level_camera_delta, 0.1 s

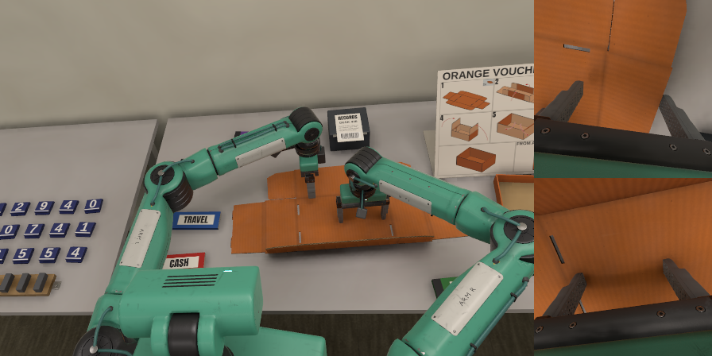R 115 1056 725, 0 100 0, -100 0 -1, 103. L -15 1026 844, 0 100 -3, 0 3 100, 102. Base. Camera 1070, -10 76 64, 99 14 0

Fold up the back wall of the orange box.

R501515500499500501501 L502478485499501500499 B500500500
